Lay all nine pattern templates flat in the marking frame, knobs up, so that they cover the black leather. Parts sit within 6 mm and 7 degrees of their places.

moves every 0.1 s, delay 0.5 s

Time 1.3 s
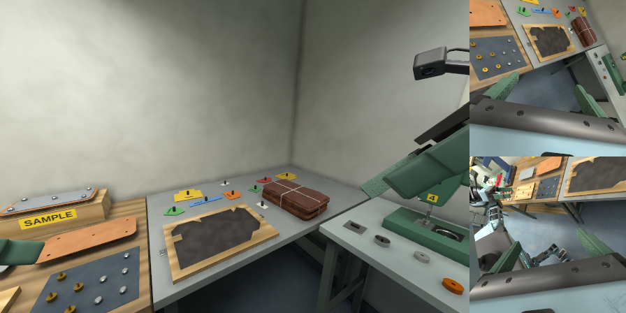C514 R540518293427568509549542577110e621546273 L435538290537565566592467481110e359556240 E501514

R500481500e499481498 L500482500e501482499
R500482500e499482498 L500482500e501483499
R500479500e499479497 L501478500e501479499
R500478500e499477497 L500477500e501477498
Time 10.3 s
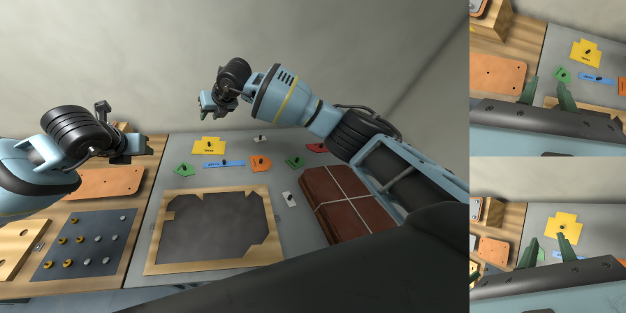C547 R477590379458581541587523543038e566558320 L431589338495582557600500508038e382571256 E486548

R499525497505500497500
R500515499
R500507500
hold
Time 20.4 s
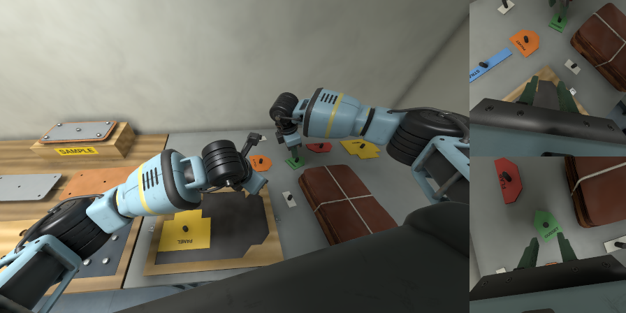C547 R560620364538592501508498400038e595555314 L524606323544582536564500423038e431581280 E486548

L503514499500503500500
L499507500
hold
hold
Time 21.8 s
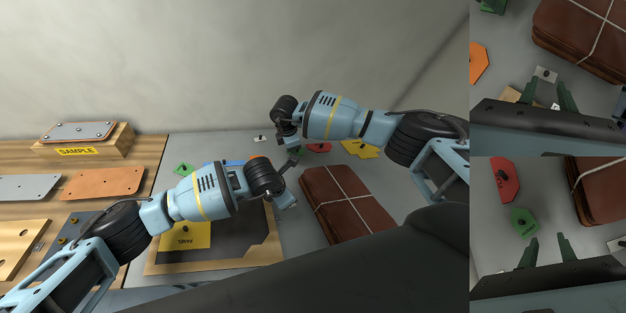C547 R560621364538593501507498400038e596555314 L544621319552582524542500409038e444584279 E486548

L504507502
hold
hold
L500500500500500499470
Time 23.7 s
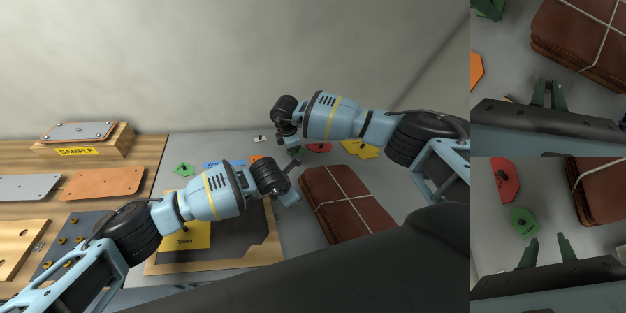C547 R560621364538593501507498400038e596555314 L548621322553581524541500409013e448584279 E486548

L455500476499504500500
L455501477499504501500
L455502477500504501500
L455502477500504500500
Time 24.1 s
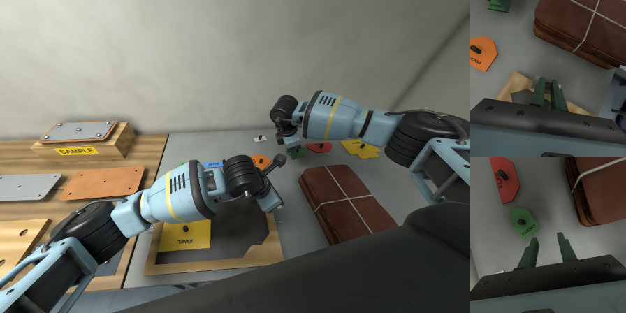C547 R560621364538593501507498400038e596555314 L529614312555581522536501407013e424585276 E486548

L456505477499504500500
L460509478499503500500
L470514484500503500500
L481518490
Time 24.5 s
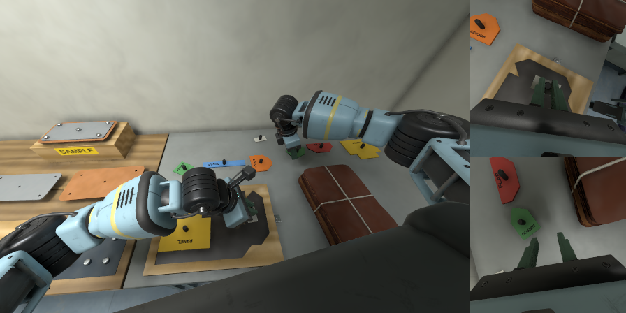C547 R560621364538593501507498400038e596555314 L512614303555581519532501405013e409584271 E486548

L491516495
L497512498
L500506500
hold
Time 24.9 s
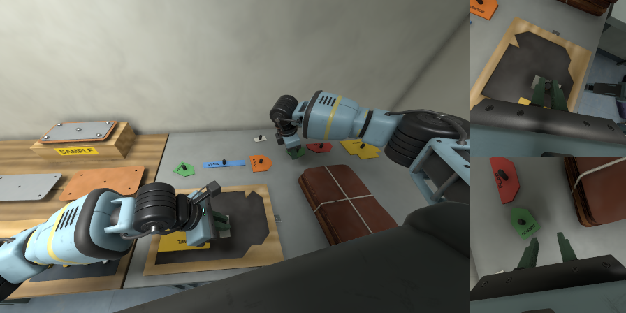C547 R560621364538593501507498400038e596555314 L493616293556581516527501404013e391584258 E486548

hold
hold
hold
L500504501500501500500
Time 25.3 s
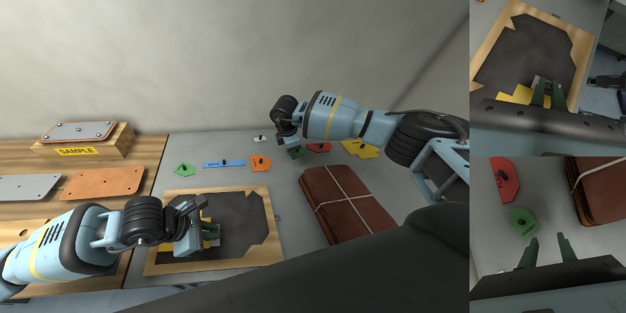C547 R560621364538593501507498400038e596555314 L488622290556581515525501403013e386585251 E486548

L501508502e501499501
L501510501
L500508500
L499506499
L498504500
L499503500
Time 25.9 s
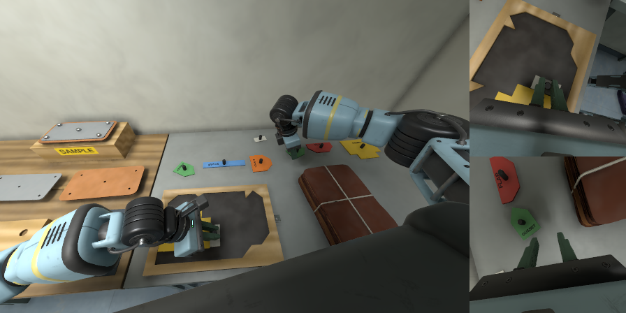C547 R560621364538593501507498400038e596555314 L488624291556581515524501403013e387585251 E486548

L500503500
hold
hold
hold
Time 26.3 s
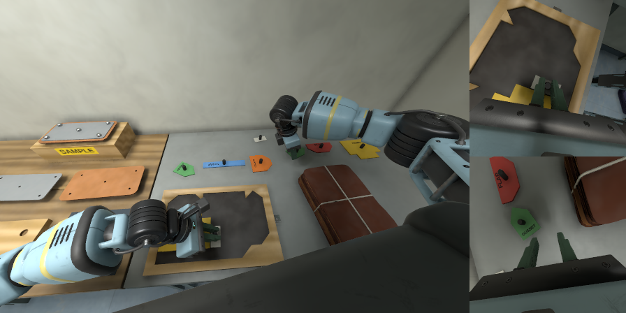C547 R560621364538593501507498400038e595555314 L488627291556581515524501403013e387586251 E486548

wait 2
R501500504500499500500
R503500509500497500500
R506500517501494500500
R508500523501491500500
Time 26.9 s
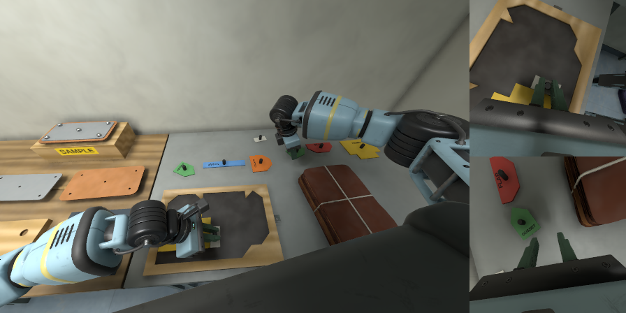C547 R560621365538593501507498400038e596555314 L488628291557581515524501403013e387586251 E486548

R509500524501491500500
R508500521501492500500
R505500516501494500500
R503500510501496500500
hold
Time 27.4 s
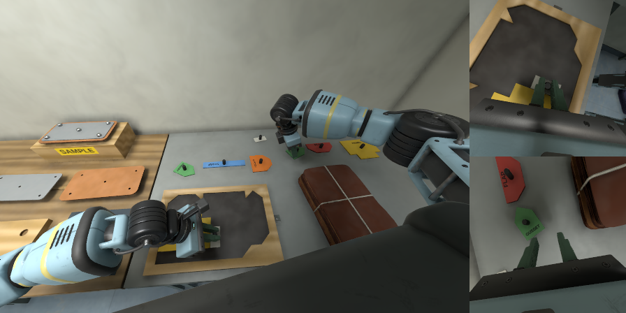C547 R562621370538593504514499401038e594555315 L488628291557581515524501403013e387586251 E486548

R501500501
hold
hold
hold
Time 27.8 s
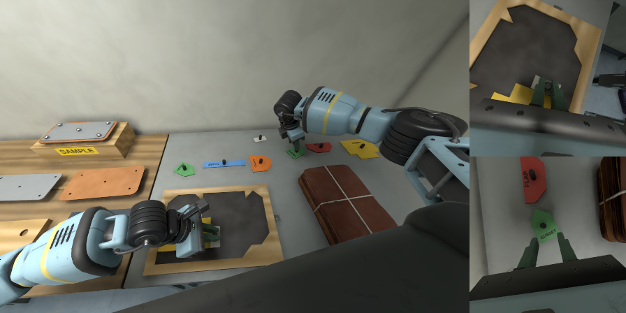C547 R565621377537593508523499403038e593555315 L488628291557581515524501403013e387586251 E486548

L500500500
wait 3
R503502501 L500500500500500500514
R506506502499500500500
R512512503
R515516504
R515518504
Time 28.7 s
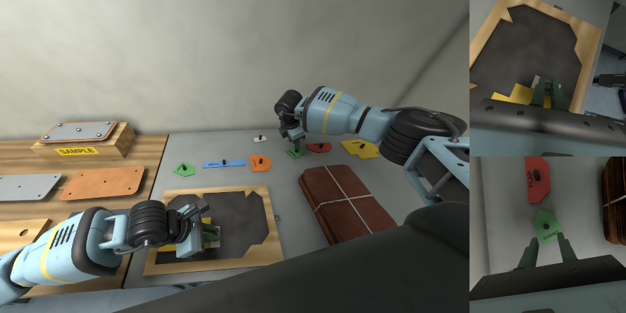C547 R565621378537593509525500403038e593555315 L488628291556581515524501403013e387586251 E486548

R511517503499500500492
R507513502
R504508501
R502504501
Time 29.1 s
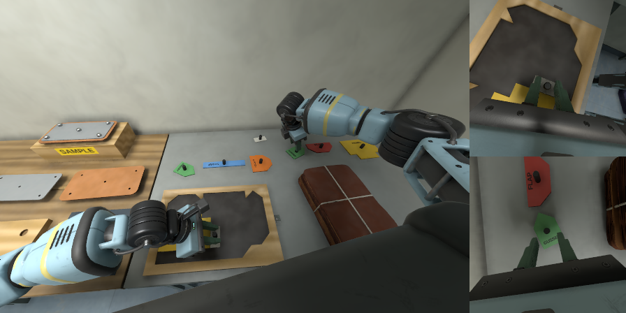C547 R570626379537593508525499403038e593557315 L488628291556581515524501403027e387586251 E486548

hold
hold
R500499500500500500470
hold
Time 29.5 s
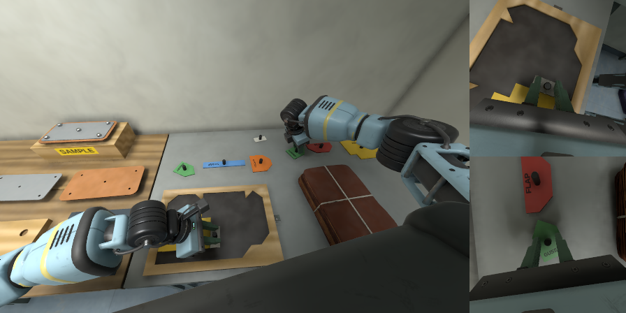C547 R573631380537593507525498403030e593559314 L488628291556581515524501403027e387586250 E486548

hold
hold
hold
hold
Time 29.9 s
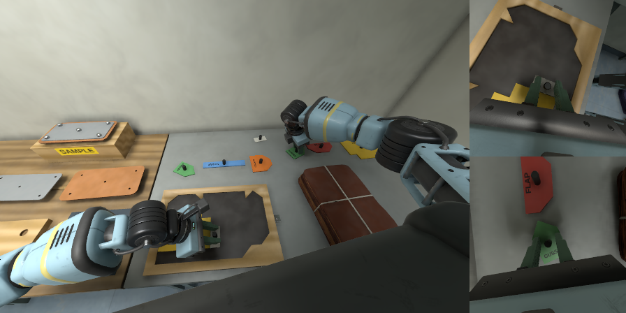C547 R573632380537593508525498403021e593559314 L488628291556581515524501403027e387586251 E486548

R500494500 L500496500
R499486499500499499500 L499490500
R496474496500496500500 L498478502500498500500
R492465491500493500500 L495470507500495501511
R484463482500488500500 L487471520499492501500
R476469472500483500500 L478477533499489502500
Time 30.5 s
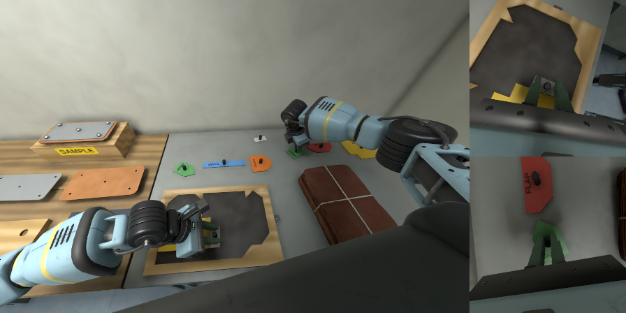C547 R573632380537593507525498403013e593559314 L488628291556581515524501403027e387586251 E486548

R470479465500481500500 L473485540499487502500
R467487462499481500500 L471492543499486502500e495487503
R466495460499481500500 L470497544499486502500e496489503
R465499460499482500500 L470499544499486502500e498492504
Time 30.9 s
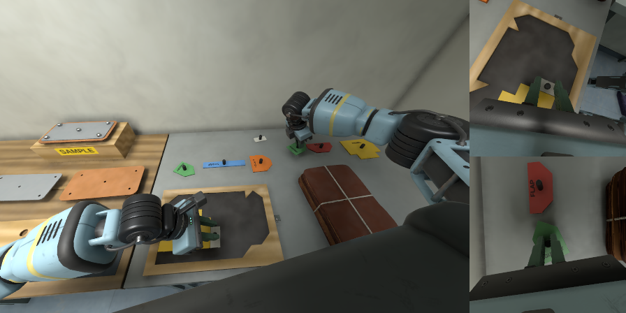C547 R572621379536593510530498405013e597554313 L487619292556581517527501404032e386583252 E486548

R464501459499482500500e497499502 L470501543499486502500e501494505
R463501458499481500500e493498504 L470500544499487502500
R464500459499481500500 L470500544499487502500
R464502459499481500500 L470503543499486502500
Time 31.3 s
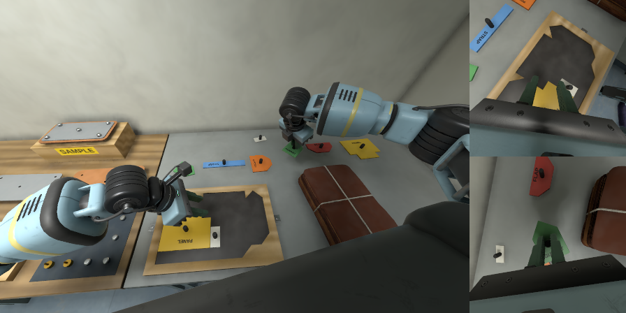C547 R560611365532593520554499416013e604550311 L476612308550583525545500411038e383577254 E486548

R464502459500481500500 L470504542500486502500
R464505459500481500500 L472507539499487501500
R466511461499481500500e476507509 L477511531499489501500
R470518465499482500500e477511507 L484514522500492501500
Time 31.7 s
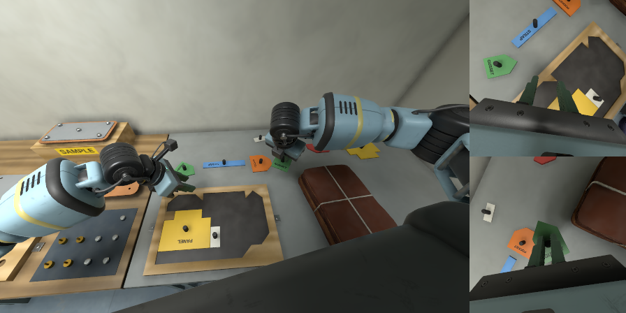C547 R544611348526593528575499434013e603550311 L463612327542585533562500421038e384574257 E486548

R478525475500485500500e483514504 L491513512
R487529486500489501500e491515501 L498510504500498501500
R495524494499494501500 L500507500
R499515499500497500500
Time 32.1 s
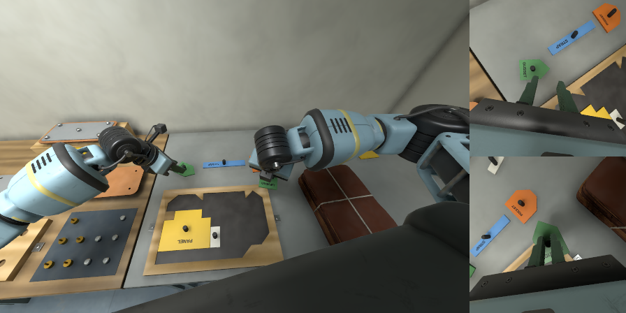C547 R529612330517593534591498459013e596552315 L450614345533586538576500435038e387573261 E486548

R500506501
R500502500500500500500
L500500500
hold
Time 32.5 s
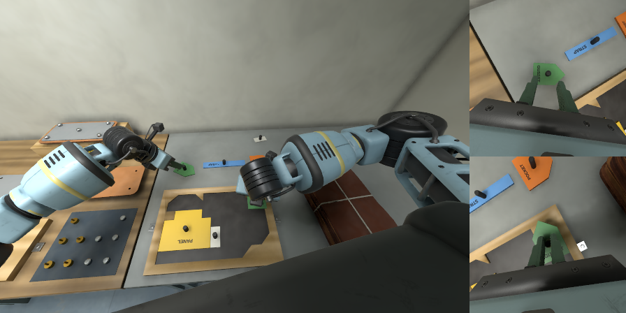C547 R519621319509593536598498480013e588557316 L446619351529587540581500441038e390574263 E486548

hold
R501503500
R501506500500501500500
R501508500
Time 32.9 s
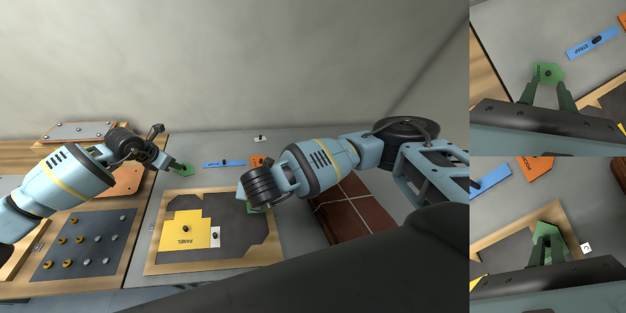C547 R519625318508593536598498482013e588559316 L446619351528587540581500442038e390574263 E486548

R500507500
R500505500
R501503501
R501503501
R500503501
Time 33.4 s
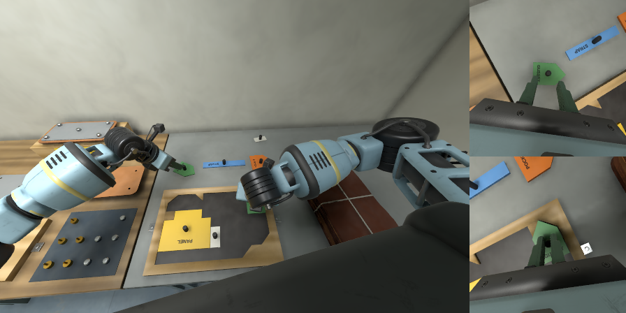C547 R519627319508593536598498481013e588560316 L446619351528587540581500442038e390574263 E486548

hold
hold
R500500500
hold
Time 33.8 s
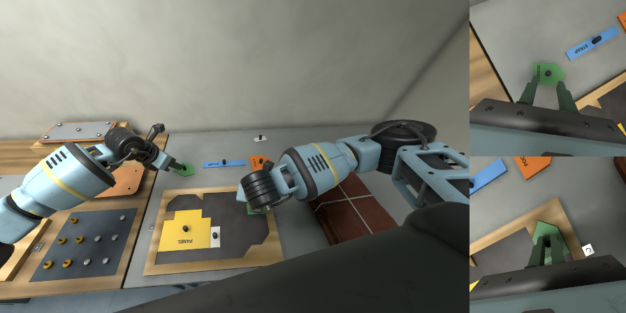C547 R520629319509593536598498481013e588561315 L446619351528587540581500441038e390574263 E486548

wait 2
R500500500500500500514 L502503502
L504506504
L507512508500500499500
L508517511501500499500
L508519511
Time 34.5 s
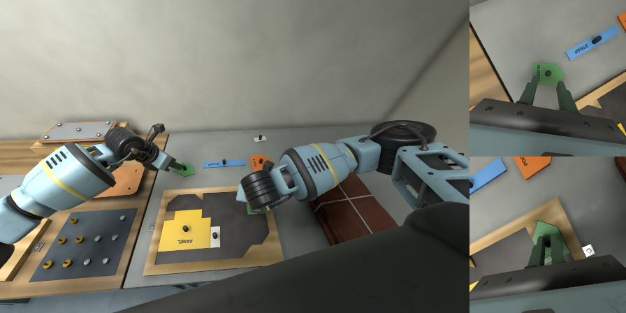C547 R520629319509593536598498481013e588561315 L446619351528587540581500441038e390574263 E486548

L507517509500500500492
L505512506500500500500
L503508503
hold
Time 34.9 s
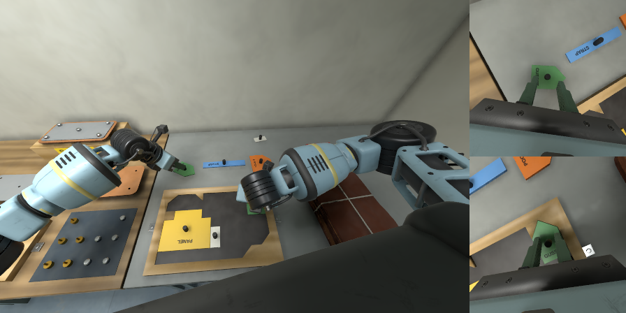C547 R520629319509593536598498481027e588561315 L448623353529587540581500442038e392575264 E486548

hold
L500500500500500500470
hold
hold
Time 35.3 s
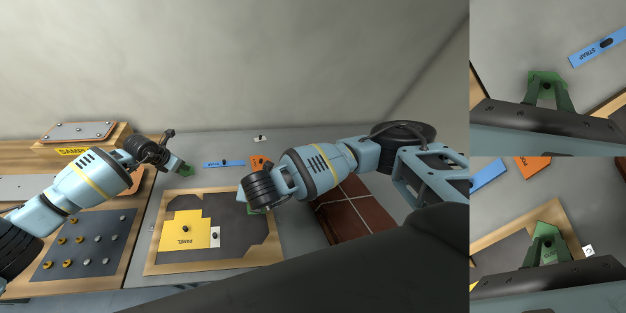C547 R520629319509593536598498481027e588561315 L450629357529587540581500441030e397578267 E486548

hold
hold
hold
R500495500 L500494500
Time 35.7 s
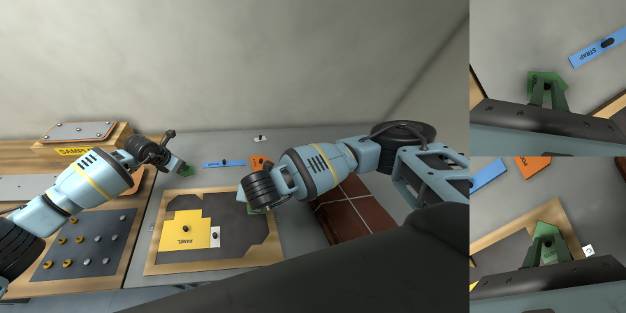C547 R520629319509593536598498481027e588561315 L450630357529587541581500441013e397579267 E486548

R500488501 L501487499
R501476505500498500500 L505477493500498500500
R503469512501497500511 L511472485500497500500
R505472528502495500500 L518473474500495500500
R508481543502493500500e519481496 L525481464500492500500
R510489551502492500500e518484495 L529489459500491500500
R511494552502491500500e515489495 L530494459500491500500
